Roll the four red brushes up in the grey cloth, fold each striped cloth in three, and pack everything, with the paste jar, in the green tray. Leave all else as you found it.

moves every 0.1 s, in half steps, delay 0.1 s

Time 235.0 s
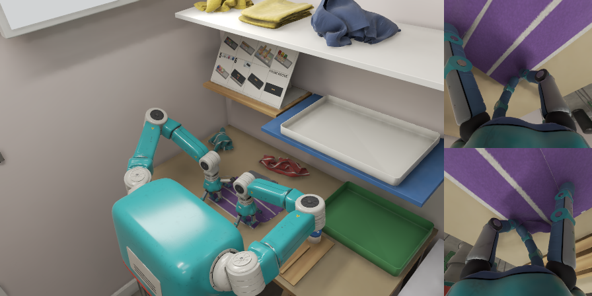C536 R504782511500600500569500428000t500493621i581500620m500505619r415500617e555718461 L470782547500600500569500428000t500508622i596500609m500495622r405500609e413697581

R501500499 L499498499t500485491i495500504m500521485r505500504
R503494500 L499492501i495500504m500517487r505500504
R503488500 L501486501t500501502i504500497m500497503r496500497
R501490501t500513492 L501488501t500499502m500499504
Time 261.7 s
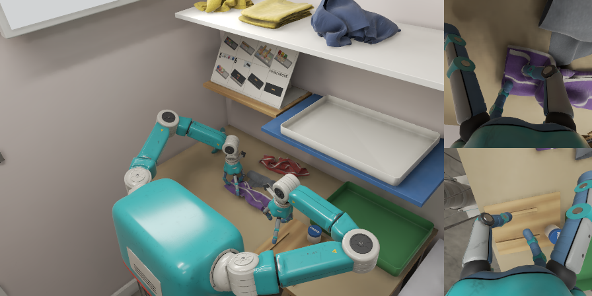C536 R531749484489596526597516481030t500478623i596500608m500522624r404500609e578705412 L492781573500600500599500517027t500520623i595500609m500479623r404500608e425699579

Lt500495500m500506500
Lt500495500m500506500
Lt500495500m500501500
Lt500494500
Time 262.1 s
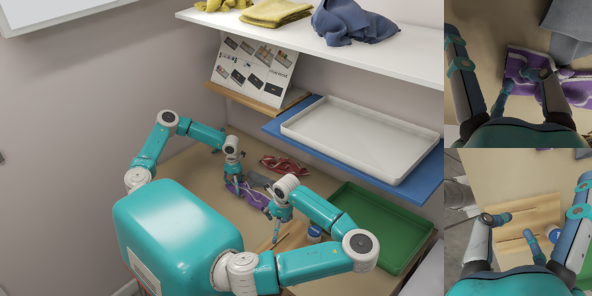C536 R531749484489596526597516481030t500478623i596500608m500522624r404500609e578705412 L492781573500600500599500517018t500515623i595500609m500483624r404500608e425699579

Lt500494500
Lt500494500
Lt500494497m500511496r500500501
Lt500488492i498500502m500521490r502500502
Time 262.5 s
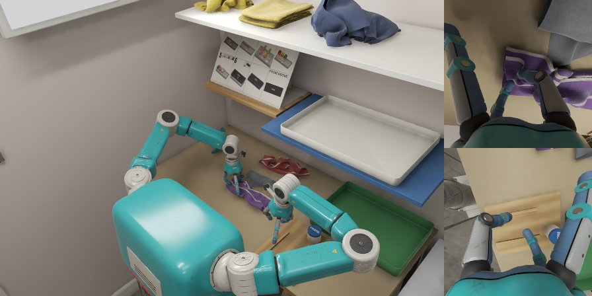C536 R531749484489596526597516481030t500478623i596500608m500522624r404500609e578705412 L492781573501600500599499517014t500509624i595500609m500482624r404500608e425699579

Lt500484489i495500504m500526485r505500504
Lt500488492i493500506m500519488r505500504
Lt500488492r505500504
Li495500504r505500504
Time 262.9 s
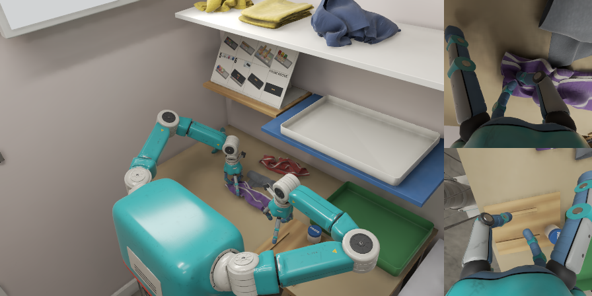C536 R531749484489596526597516481030t500478623i596500608m500522624r404500609e578705412 L492781573501600500599499517001t500505621i590500614m500491620r408500612e425699579

Li496500503r505500504
Lr506500504
Li498500502r506500504
Lr506500504
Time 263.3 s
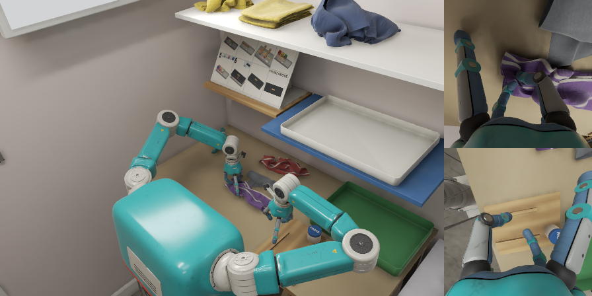C536 R531749484489596526597516481030t500478623i596500608m500522624r404500609e578705412 L492781573501600500599499517001t500505621i586500617m500491620r414500616e425699579

Lr506500503
Li499500501r505500503
Li498500501r504500502
Lr504500502
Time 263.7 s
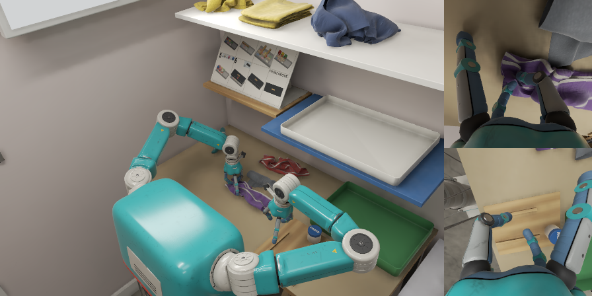C536 R531749484489596526597516481030t500478623i596500608m500522624r404500609e578705412 L492781573501600500599499517001t500505621i582500619m500491620r422500621e425699579

Li499500500r503500501
Li498500501
Li497500502r502500501
Li496500502r502500501
L496500501i498500501
L490494504500498500500
L484488510500496500500i499500500
L474484516500494500500
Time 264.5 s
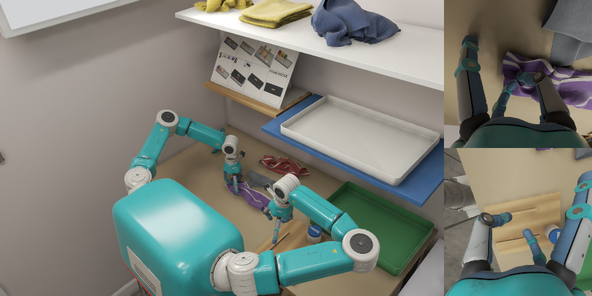C536 R531749484489596525597516481030t500478623i596500608m500522624r404500609e578705412 L490780574501600500598499518001t500505621i579500621m500491620r424500622e423698579

L466486522500492500500i498500501
L460490525500490500500i497500501
L459494523500488500500e466486502
L459496523500488500500e466490502
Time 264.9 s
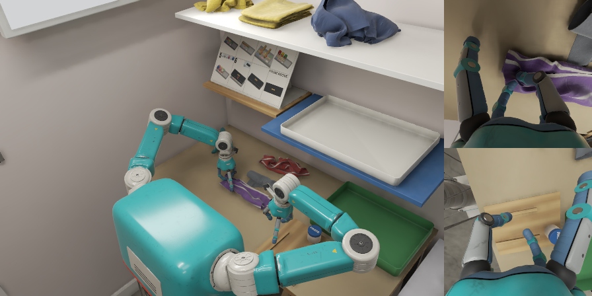C536 R531749485489596525597516481030t500478623i596500608m500522624r404500609e578705412 L482779579501600500597499526001t500505621i576500622m500491620r424500622e415696580

L460494522500490500500
L459496523500490503500
L459496523499492504500
L457496522499492504500
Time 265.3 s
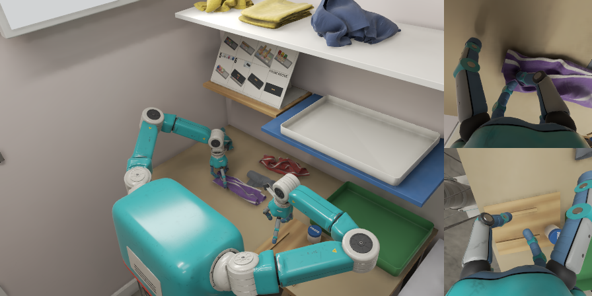C536 R532749484489596526597516481030t500478623i596500608m500522624r404500609e578705412 L473778584499600500594501533001t500505621i575500622m500491620r424500622e407696581

L457498519497492506500
L461498518497494506500
L467498518499496504500
L474496514499496504500
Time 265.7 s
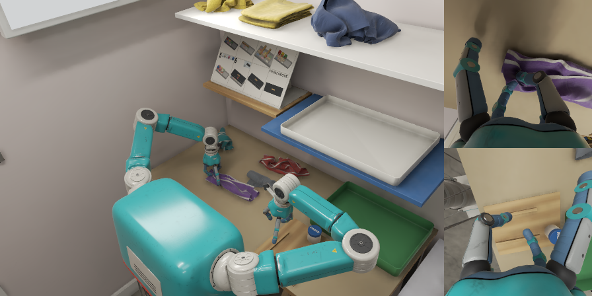C536 R531749484489596525597516481030t500478623i596500608m500522624r404500609e578705412 L465778589496600498593505537001t500505621i575500622m500491620r424500622e401696581

L481496507
L490498504
L496498501
hold
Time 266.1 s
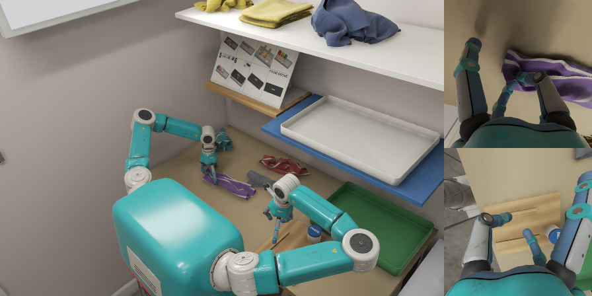C536 R531749484489596525597516481030t500478623i596500608m500522624r404500609e578705412 L463778590494600497592506538001t500505621i575500622m500491620r424500622e399696580

hold
L487496504499498501500
L476496509499498504500
L462498515499496504500
L454498519497496506500
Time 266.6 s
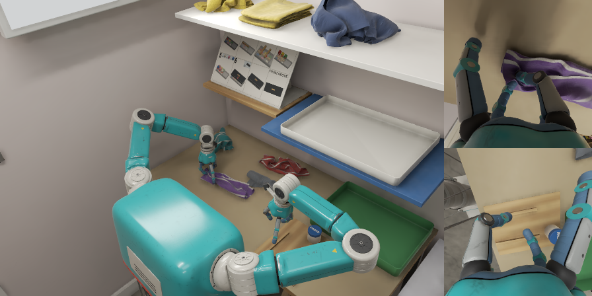C536 R531749484489596526597516481030t500478623i596500608m500522624r404500609e578705412 L459778591493600496592508539001t500505621i575500622m500491620r424500622e396696580

L450498520497496506500
L450496520497496506500
L450496520497496506500
L451498522497496506500
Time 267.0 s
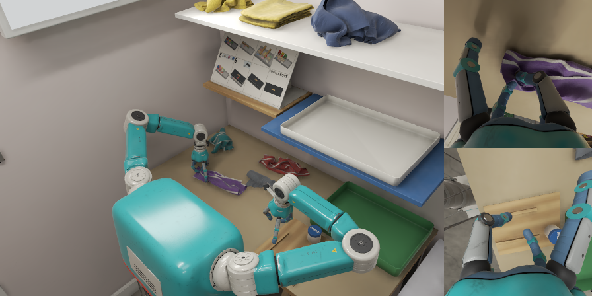C536 R531749484489596526597516481030t500478623i596500608m500522624r404500609e578705412 L448778596489599493590513542001t500505621i575500622m500491620r424500622e389696579

L453498520497498506500e482498495
L452498519497498508500e480496494
L450498520497498508500e485498495
L453500520498498507500
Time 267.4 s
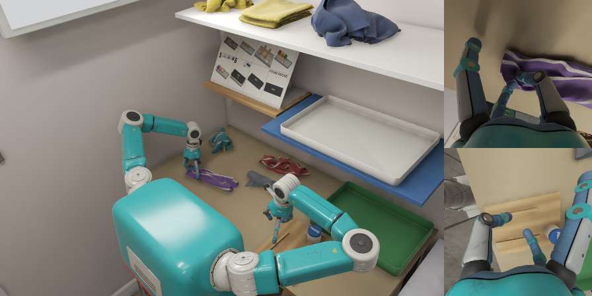C536 R531749484489596525597516481030t500478623i596500608m500522624r404500609e578705412 L437778600483598491588519543001t500505621i575500622m500491620r424500622e385695578

L457500519498498507500
L462500515
L472498511499500504500
L479498507
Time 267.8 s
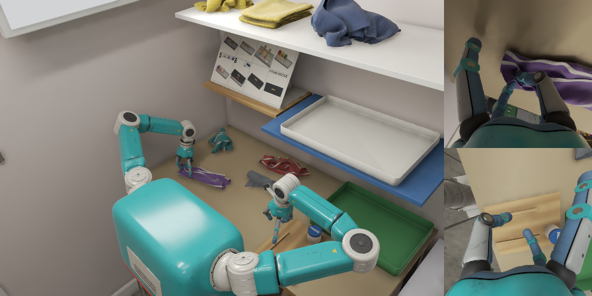C536 R531749484489596525597516481030t500478623i596500608m500522624r404500609e578705412 L429779604480597489587523544001t500505621i575500622m500491621r424500622e382696577

L489498503
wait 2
Li501500500
L500496500t500497496i506500497m500510493r495500497
L500494500t500512501i514500492m500493500r487500493
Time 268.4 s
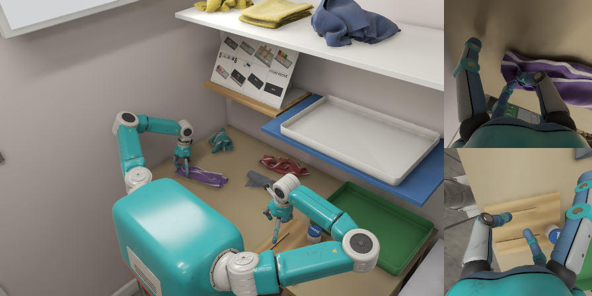C536 R531749484489596526597516481030t500478623i596500608m500522624r404500609e578705412 L427779605479597489587524544001t500505621i576500622m500491621r424500622e381696577

Lt500520502i515500491m500481503r485500491
L499494499t500524503m500477504
L499492499t500515502i509500493m500484503r491500493
Li507500495r493500494
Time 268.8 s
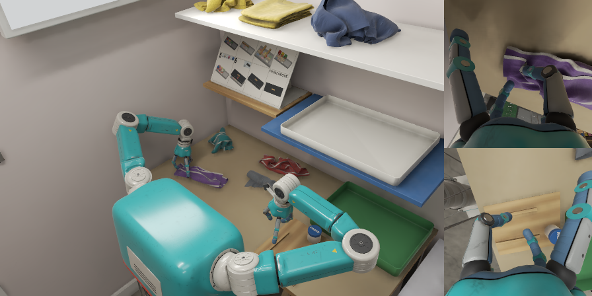C536 R531749484489596525597516481030t500478623i596500608m500522624r404500609e578705412 L427778605479597489587524544039t500527623i590500613m500474623r410500613e381696576

L499494499m500498500
L499494499
L500492500
L501486499500504500500
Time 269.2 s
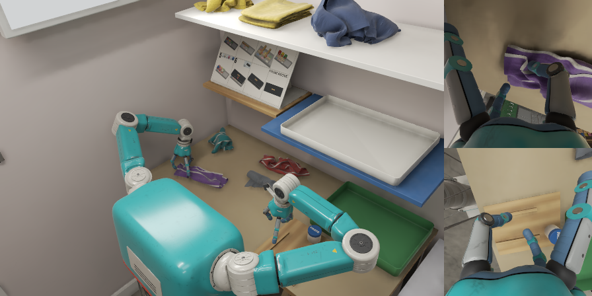C536 R531749484489596525597516481030t500478623i596500608m500522624r404500609e578705412 L427777605478597489587524544046t500530623i596500608m500471623r404500609e381695576

L504478499500510500500
L507468499500516497500
L507462499500520497500
L506462497500520497500
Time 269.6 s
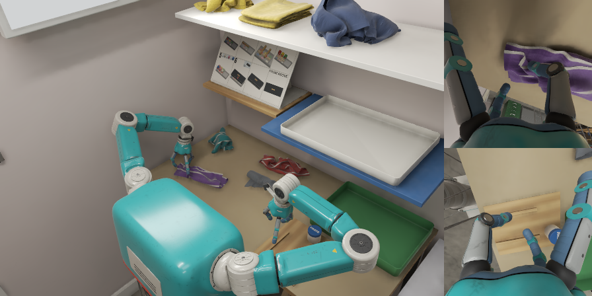C536 R531749484489596525597516481030t500478623i596500608m500522624r404500609e578705412 L428772605479597491590523536046t500530623i596500608m500471623r404500608e380694576

L506466497500518500500
L504474499500514500500
L504482499500508500500
L501488499500504500500
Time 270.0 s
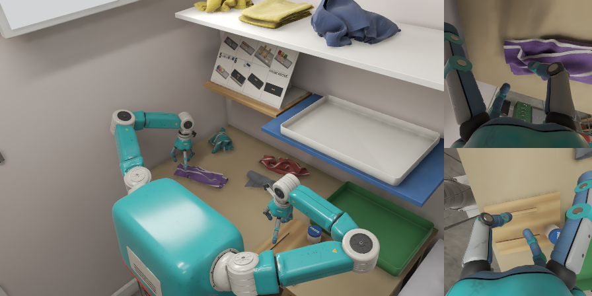C536 R531749484489596525597516481030t500478623i596500608m500522624r404500609e578705412 L429766605478597493594523525046t500530623i596500608m500471623r404500608e379692575

L500494500
hold
hold
L504496499500508497500t500502500m500498500
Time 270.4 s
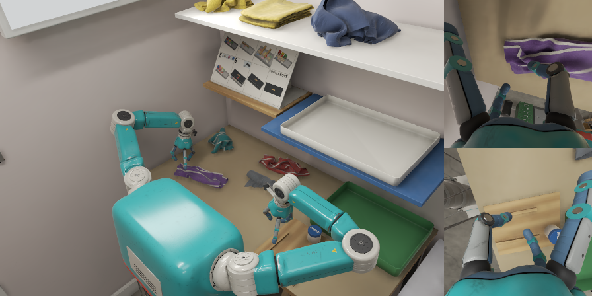C536 R531749484489596525597516481030t500478623i596500608m500522624r404500609e578705412 L429765605478597493594523524046t500530623i596500608m500471623r404500608e379692575

L507492499499518496500
L511488500499526496500
L516486502500530494500
L518486499499534493500
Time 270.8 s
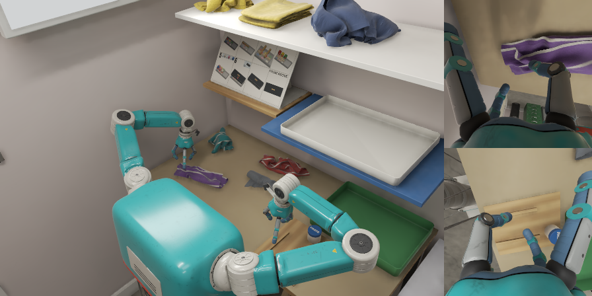C536 R531749484489596525597516481030t500478623i596500608m500522624r404500609e578705412 L432764605480598497598520506050t500532624i596500608m500469623r404500608e380692575

L518486499499536493500
L517486500499534493500
L518486502500534494500
L518486502500534494500e504492499
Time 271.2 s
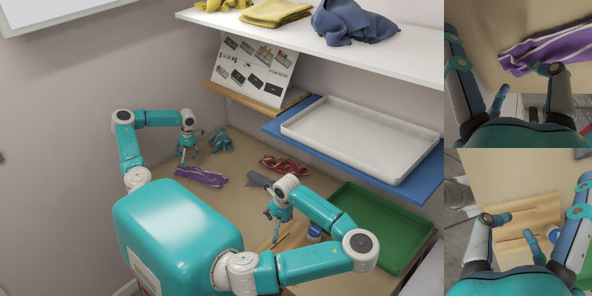C536 R531749484489596525597516481030t500478623i596500608m500522624r404500609e578705412 L437761606485599501597515480050t500532624i596500608m500469623r404500608e380692575

L517486500499534493500e504490499
L517484500499536493500
L516486502499536493500
L517488503497534494500
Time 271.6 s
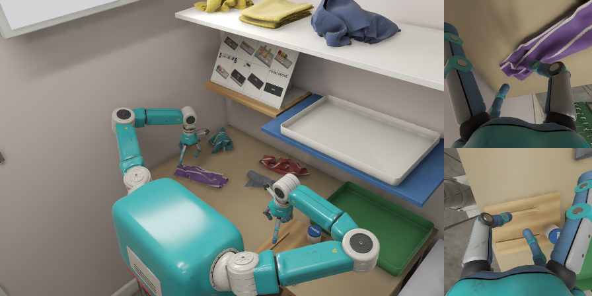C536 R531749484489596526597516481030t500478623i596500608m500522624r404500609e578705412 L441759606490599503588510454050t500532624i596500608m500469623r404500608e381690575

L518486502499534493500
L517486500500534494500
L516486502500534494500
L517488503500534494500
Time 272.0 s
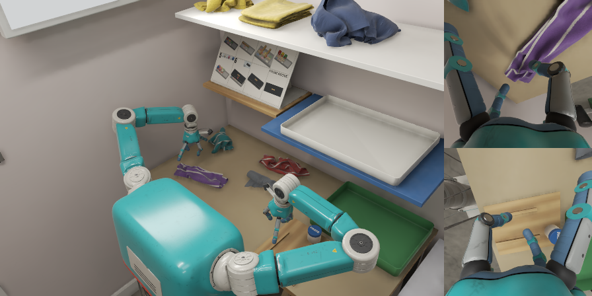C536 R531749484489596526597516481030t500478623i596500608m500522624r404500609e578705412 L445756607495600505574507433050t500532624i596500608m500469623r404500608e381690575

L518492505501534496500
L518496505504534499500
L518498507506534500500
L518500507506536500500
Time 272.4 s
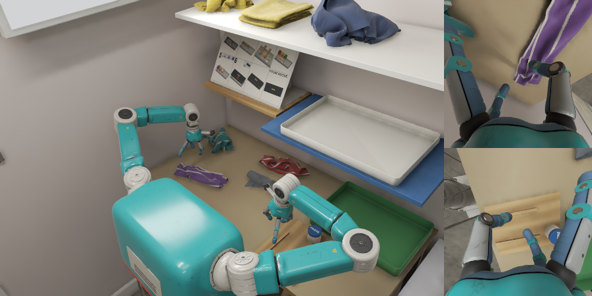C536 R531749484489596526597516481030t500478623i596500608m500522624r404500609e578705412 L449756608498600508554508416050t500532624i596500608m500469623r404500608e384691576

L518500507504536499500
L518498507504534499500
L518498507506534500500
L518500507506534500500e513496502
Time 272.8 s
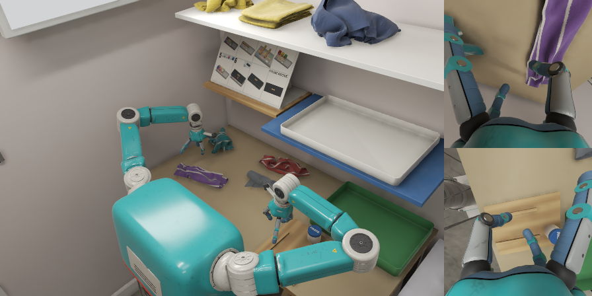C536 R531749484489596526597516481030t500478623i596500608m500522624r404500609e578705412 L454756610501599512530511405050t500532624i596500608m500469623r404500608e386691577

L518500507506534500500
L518498507504536499500
L518498507504536499500
L517498509506534500500
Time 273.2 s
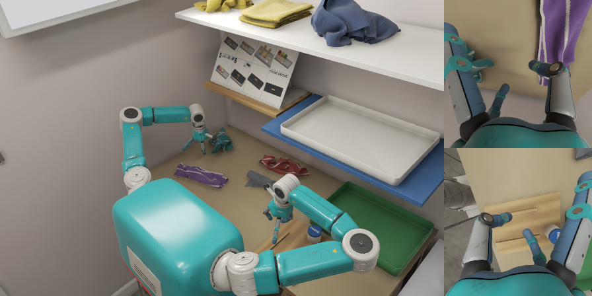C536 R531749484489596525597516481030t500478623i596500608m500522624r404500609e578705412 L458756612504599514503514401050t500532624i596500608m500469623r404500608e389691577

L517500509506534500500
L517500506506534500500
L518498507504534499500
L518498507504534499500
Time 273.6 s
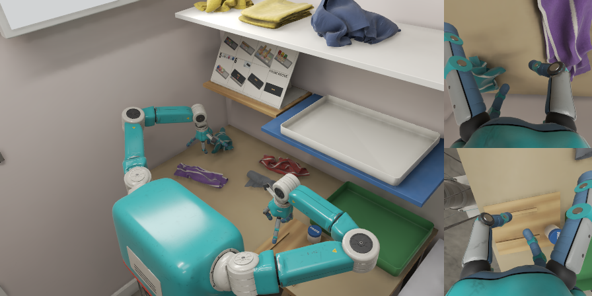C536 R531749484489596526597516481030t500478623i596500608m500522624r404500609e578705412 L462757614508598517478518404050t500532624i596500608m500469623r404500608e391692578

L518500507506536500500
L518500507506536500500
L518498507504534499500
L517498509504534499500
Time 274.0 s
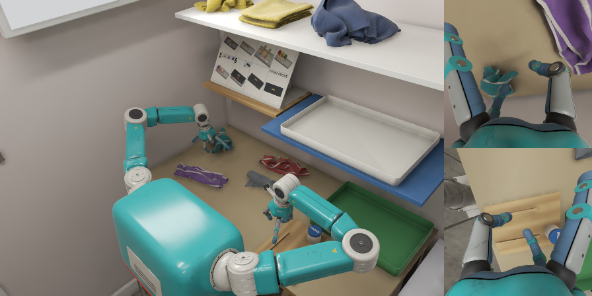C536 R531749484489596526597516481030t500478623i596500608m500522624r404500609e578705412 L467757616513598517453521414050t500532624i596500608m500469623r404500608e393694579

L517498509506534500500e510502502
L517500506506532500500e511496500
L513498504504526499500e510500502
L510496504503520500500
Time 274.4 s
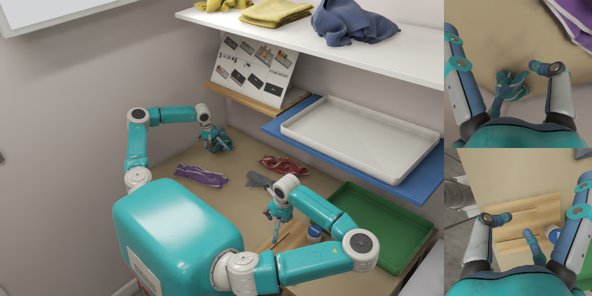C536 R532749484489596526597516481030t500478623i596500608m500522624r404500609e578705412 L470758618517597517434524429050t500532624i596500608m500469623r404500608e395694579

L506498503503514500500
hold
L499496499500502500500
hold
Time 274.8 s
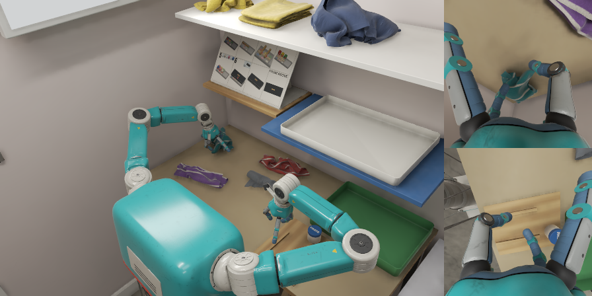C536 R531749484489596526597516481030t500478623i596500608m500522624r404500609e578705412 L471758619518597517430525433050t500532624i596500608m500469623r404500608e396694580

hold
L496504507499498501500
L494510517497494503500
L491518525496492507500
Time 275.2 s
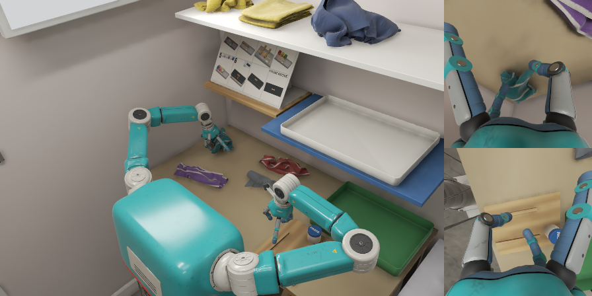C536 R531749484489596526597516481030t500478623i596500608m500522624r404500609e578705412 L471759620517597516431523432050t500532624i596500608m500469623r404500608e397695580

L488522531496490507500
L487524532496490507500
L488524531496490510500
L490520530497492508500
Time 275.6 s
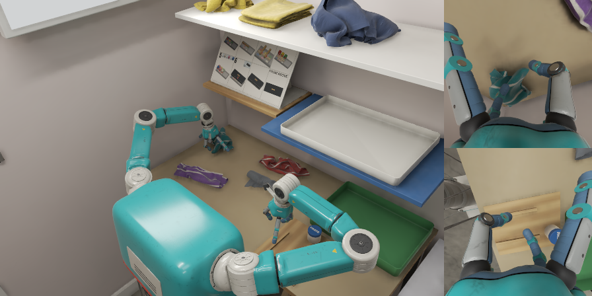C536 R531749484489596526597516481030t500478623i596500608m500522624r404500609e578705412 L468765627509599513435516426050t500532624i596500608m500469623r404500608e402699581

L492516527497492506500
L491512520497494506500
L494508511499496504500
L497502506
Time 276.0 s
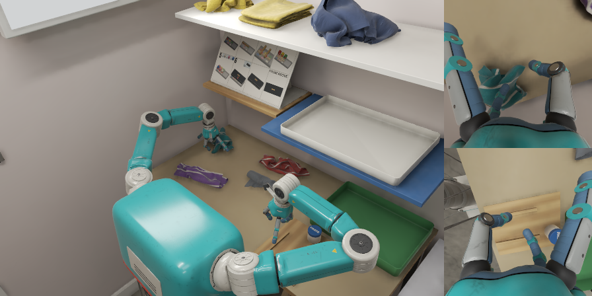C536 R532749484489596525597516481030t500478623i596500608m500522624r404500609e578705412 L466768632504599511438512423050t500532624i596500608m500469623r404500608e407702582

hold
hold
hold
L497496500499492499500t500494500m500505500
L497496500497482497500
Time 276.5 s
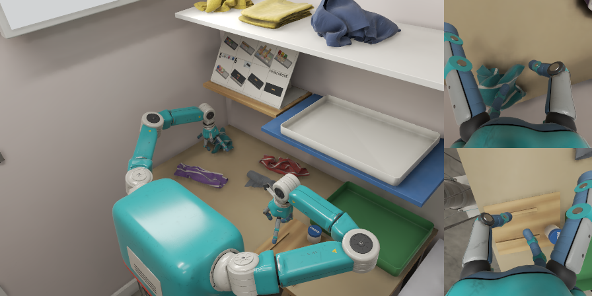C536 R531749484489596525597516481030t500478623i596500608m500522624r404500609e578705412 L466768632504599511438512422050t500532624i596500608m500469623r404500608e407702582

L497496500497474497500m500505500
L497496500497468497500t500495498i499500501m500507498r501500501
L499494501496464496500t500499500i499500500m500501500r500500501
L497494503496464496500i500500499
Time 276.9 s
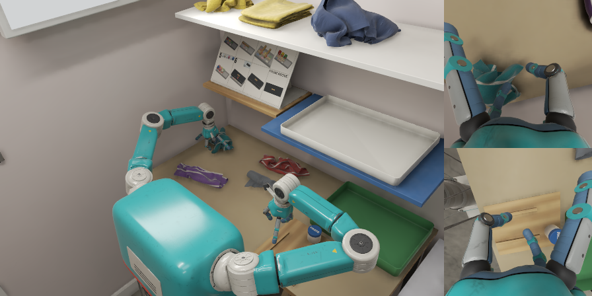C536 R531749484489596525597516481030t500478623i596500608m500522624r404500609e578705412 L466768632504599510456511411036t500525623i596500609m500476622r404500608e408702582

L496494501497466497500i501500499
L496496501497466497500
L497494500496464496500r499500499
L497496500496464496500r498500498
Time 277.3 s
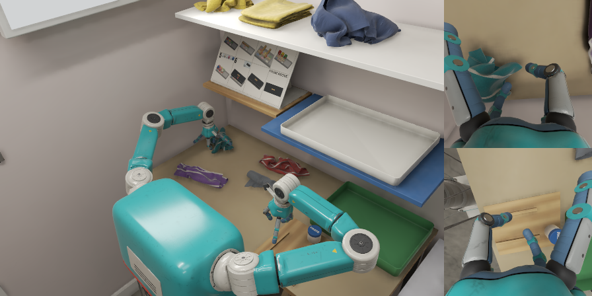C536 R531749484489596526597516481030t500478623i596500608m500522624r404500609e578705412 L465768633505600508482509402038t500525623i597500608m500474623r405500610e408702582

L497498503497466497500
L500500503497466497500
L501502501497464497500e511496500
L500502503497464497500
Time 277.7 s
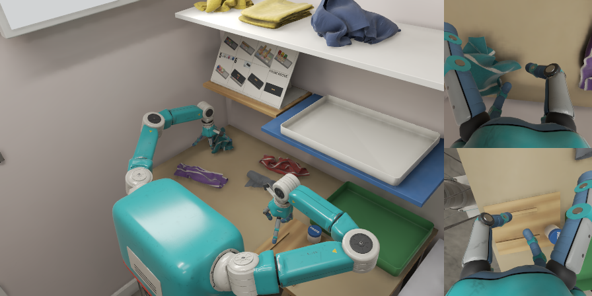C536 R531749484489596525597516481030t500478623i596500608m500522624r404500609e578705412 L466768634505600507509506401038t500525623i597500608m500474623r405500610e409702582

L500502503497466497500
L501504501496466499500
L503502503496464499500
L501504501497466497500
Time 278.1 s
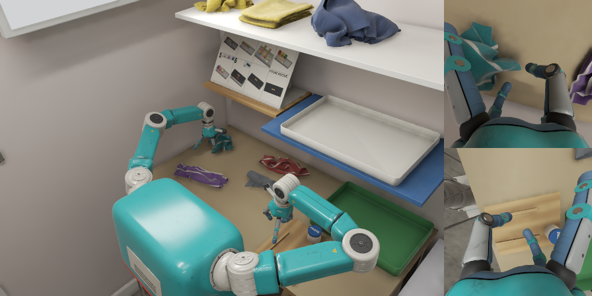C536 R531749484489596525597516481030t500478623i596500608m500522624r404500609e578705412 L466769634505600506535503407038t500525623i597500608m500474623r406500610e411703582

L500514503499472499500
L501524504499478499500
L503530503499486499500
L503528503
